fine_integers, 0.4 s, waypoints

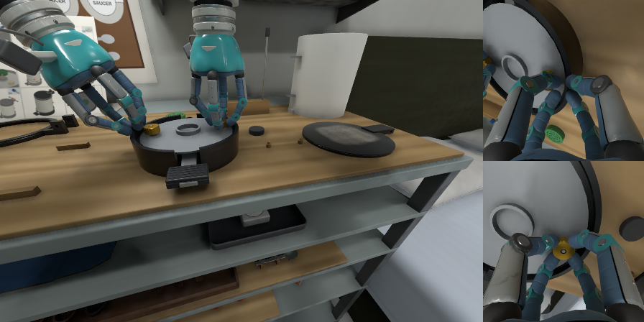R 477 39 64, 0 0 -100, -9 -100 0, 18, tips 0 -16 122, 17 0 122, 0 15 123, -15 0 123. L 442 183 68, 11 -41 -91, -84 44 -30, 12, tips 0 13 123, 13 0 123, 0 -13 123, -13 0 123. Base. Head 0 32. Camera 166 0 165, 85 0 -52, 0 -100 0
47709,3903,6352,-31379,1365,17,1845,0,-1647,12248,1658,0,12233,0,1538,12291,-1529,0,12262,44214,18317,6767,14709,-25773,6371,1249,0,1270,12312,1283,0,12331,0,-1318,12314,-1292,0,12310,0,0,0,3,5503

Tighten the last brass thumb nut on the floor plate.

47778,3998,6218,-31357,1250,32,2656,0,-2033,12260,1976,0,12262,0,1858,12318,-1896,0,12292,44215,17961,6072,14683,-25709,6397,1526,0,1501,12431,1271,0,12333,0,-1313,12318,-1732,0,12558,0,1,-4,4,5502
